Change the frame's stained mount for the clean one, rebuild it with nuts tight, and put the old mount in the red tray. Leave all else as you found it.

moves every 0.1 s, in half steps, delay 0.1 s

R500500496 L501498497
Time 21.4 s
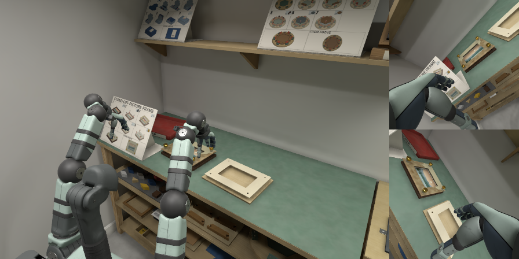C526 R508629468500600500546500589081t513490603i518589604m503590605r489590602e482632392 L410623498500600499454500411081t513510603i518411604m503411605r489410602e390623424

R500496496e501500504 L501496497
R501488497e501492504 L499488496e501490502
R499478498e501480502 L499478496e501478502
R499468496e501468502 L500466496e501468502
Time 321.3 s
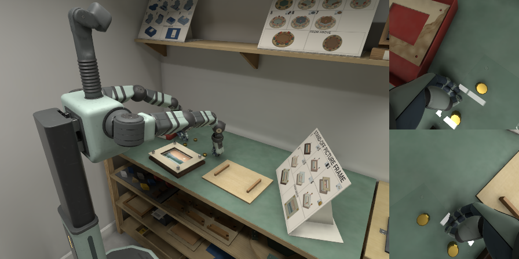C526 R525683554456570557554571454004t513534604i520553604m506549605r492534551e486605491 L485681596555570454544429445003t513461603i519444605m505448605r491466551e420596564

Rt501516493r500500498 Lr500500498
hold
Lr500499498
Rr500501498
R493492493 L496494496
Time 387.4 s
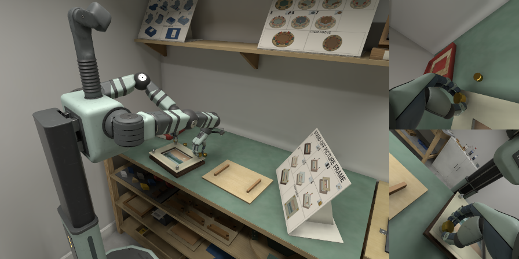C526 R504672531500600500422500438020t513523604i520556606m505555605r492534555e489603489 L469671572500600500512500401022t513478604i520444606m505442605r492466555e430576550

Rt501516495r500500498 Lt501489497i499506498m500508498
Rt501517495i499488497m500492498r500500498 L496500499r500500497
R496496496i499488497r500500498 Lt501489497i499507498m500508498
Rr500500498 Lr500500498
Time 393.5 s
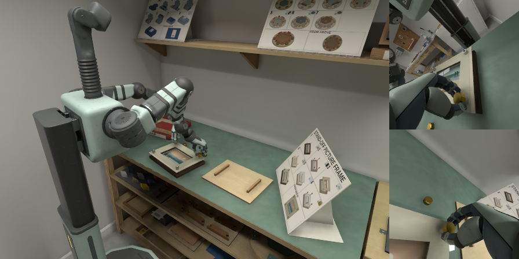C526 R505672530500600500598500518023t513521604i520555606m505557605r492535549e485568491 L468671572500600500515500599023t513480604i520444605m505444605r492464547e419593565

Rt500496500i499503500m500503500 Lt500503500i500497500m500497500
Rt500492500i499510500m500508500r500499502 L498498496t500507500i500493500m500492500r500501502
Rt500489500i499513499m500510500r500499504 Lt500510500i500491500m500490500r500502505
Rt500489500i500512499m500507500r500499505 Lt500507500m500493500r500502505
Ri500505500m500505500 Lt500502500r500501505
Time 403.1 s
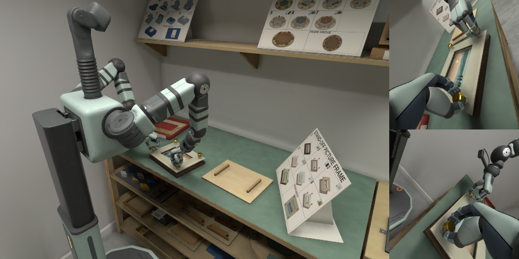C526 R475671504500600500425500566018t513524604i520555605m506556605r492536547e500558467 L439670545500600501401500486018t513475604i520446605m505445604r492464547e393563577

Rt502513496m499493497
Rt501512497m499494498
Rt502514496i499493498m500493497
Rt501512497i499495499m500495498 L499496499
Rt501513496i499494498m500494497 L499490499
Ri499494499m500494498 L497484497
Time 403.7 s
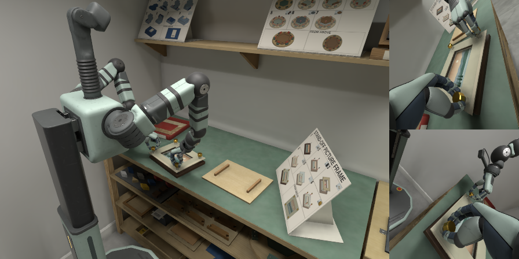C526 R475671504500600500425500566018t513524604i520555605m505555605r492536547e500558467 L439669545500600500401500486018t513475604i520446605m505444604r492464547e393562577

Rt501514496i499493498m500493498 L497478497
Rt502516495i499492498 L499478499
Rt502517495m499492497 L500480500
Rt501511497i499495499m500494498 L499488499
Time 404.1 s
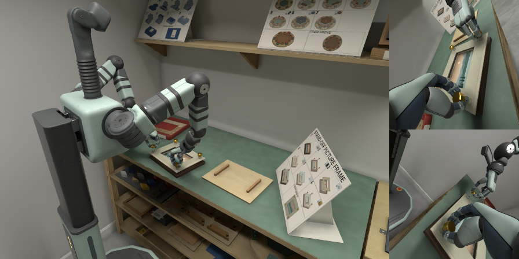C526 R475671504500600500425500566018t513524604i520555605m505555605r492536547e500558467 L439665545500600500401500486018t513475604i520446605m505444604r492464547e391558575

Rt501512497i499494499
Rt501514496i498493498m500493497
Rt501516495i498492498m499492497
Rt501517495
hold
Ri499492497
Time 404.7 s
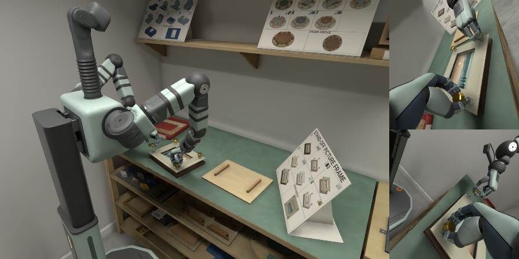C526 R475671504500600500425500566018t513525604i520555605m505555605r492536547e500558467 L439664545500600500401500486018t513475604i520446605m505444604r492464547e391557575

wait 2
L501508499
L503516500
L503518500t501484495m500507498
L500514500
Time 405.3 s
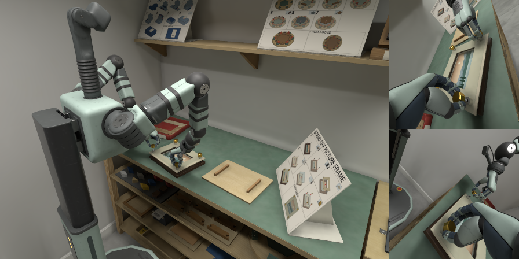C526 R475671504500600500425500566018t513525604i520555605m505555605r492536547e500558467 L439667545500600500401500486018t513475604i520446605m505444604r492464547e393560576

L499512499
L499508499
L499506499
L499506499
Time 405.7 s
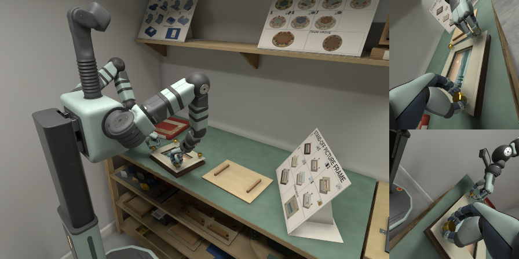C526 R475671504500600500425500566018t513525604i520555605m505555605r492536547e500558467 L439669545500600500401500486018t513475604i520445605m505444605r492464547e393563576

L499506499
L499504499
hold
hold
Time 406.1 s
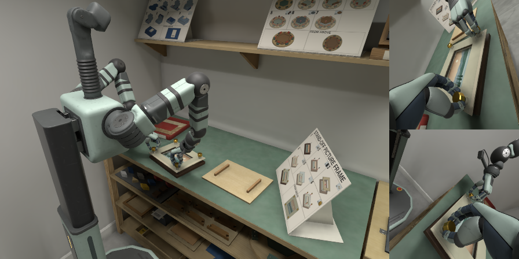C526 R475671504500600500425500566018t513525604i520555605m505555605r492536547e500558467 L439670545500600501401500486018t512475604i520445605m505444605r492464547e393564577

R499500501 L500500500
R499500501500508500500 L501500501499508501500
R500500503500544500500 L501500501499542501500e484492502
R500500503500580500500 L500500500500580500500
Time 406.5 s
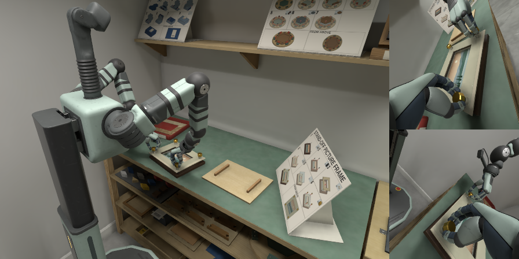C526 R475671504500600500435500576018t513524604i520555605m505555605r492536547e501558466 L439670545500600500400500499018t513475604i520446605m505445604r492464547e392563577

R500500503500598500500 L500500500500598500500
R500500503500602500500 L500500500499600501500
R501500501503590500500 L501500499499588501500
R501502501503576500500e492510526 L501500499499576501500
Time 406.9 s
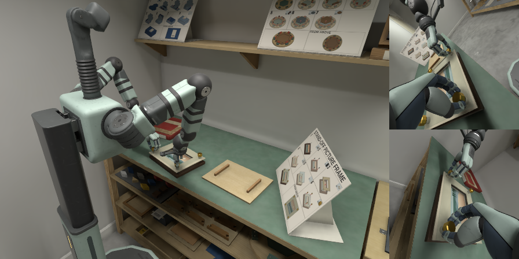C526 R475671504500600500499500600018t513524604i520554605m505554604r492536547e502559465 L439670545500600500423500564018t513476604i520446605m505445604r492464547e392561576

R501502501500568500500t500518494i499493499e487508531 L500500497500566500500
R501502501500560500500e479504543 L500500497500556500500
R503502500500550500500e465504558 L500500497499548501500
R501502499499544499500e448506572 L500500497499544501500
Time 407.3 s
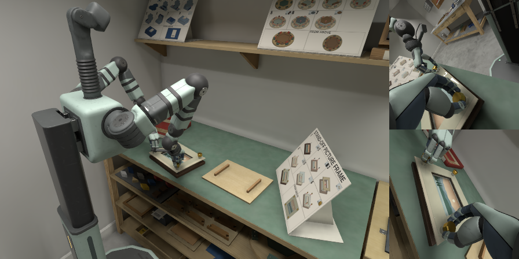C526 R475671505499600500542501591018t512524604i520554605m505554604r492536547e497560474 L439670545500600500457500590018t514476604i520446605m505445604r492464547e399561573

R501502499500544497500t501516495i499495498m500494498e443514578 L501500496501544501500
R501502499501546499500t501515495e440524575 L501500496501546501500
R503502497500552500500m500495498e442534567 L501500496500550500500
R504502498500556497500t502517495m500494498e448532558 L500498494500554500500
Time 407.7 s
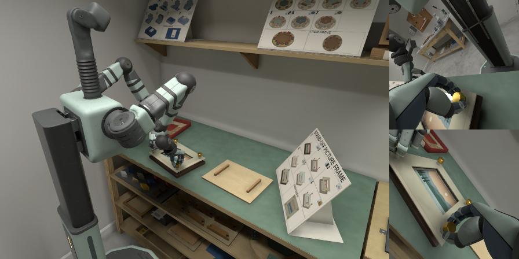C526 R475671505499600500574501568018t512523604i520553605m505554604r492536547e485564489 L439670546501600500496500600018t514476604i520446605m505445604r492464547e407561568

R504502498500560497500t502518494m500493497 L500500494501556501500
R503502497501572499500i499495499 L500500494501568501500
R503502497501590499500 L500498494501586501500
R503502497500600500500 L500500494501598501500
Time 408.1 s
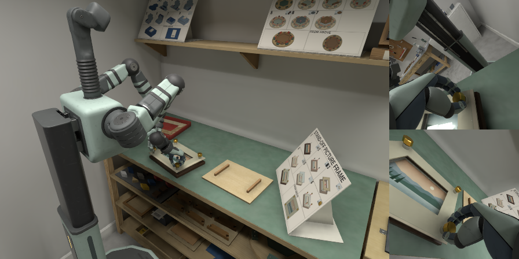C526 R475671505500600500597500526018t511523604i519553605m505554604r492536547e474567497 L439671546501600500542500591018t514476604i520446605m505445604r492464547e420561557

R503500494500602500500 L500500494500600503500
R501500493499574499500t504519494m500493498 L500498494500572503500e547506424
R500500494499534499500 L500498494500532500500
Lt498484494m500505498
